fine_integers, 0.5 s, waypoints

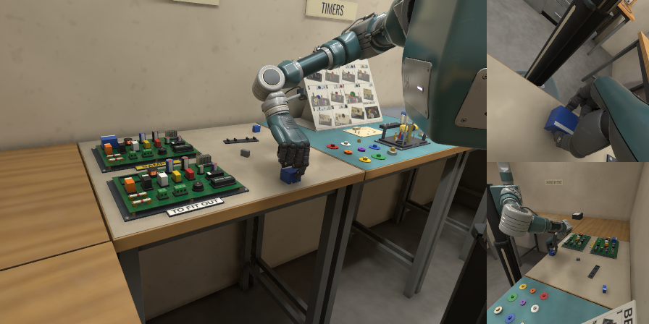R 265 -263 879, 0 0 -100, -74 67 0, 16, tips 15 25 124, 16 69 125, 7 44 68, -10 40 61, -21 40 55. Base. Camera 204 438 1178, 24 -90 -38, -96 -27 5
26521,-26261,87868,12692,-28732,-7,1603,1541,2525,12405,1582,6896,12496,652,4361,6767,-975,3988,6064,-2085,4030,5492,0,0,0

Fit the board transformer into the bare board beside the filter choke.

37834,-20651,93120,12703,-28742,2,161,1640,3902,12046,1745,5473,12126,643,4364,6374,-971,4086,5673,-2092,4038,5228,2,0,-2
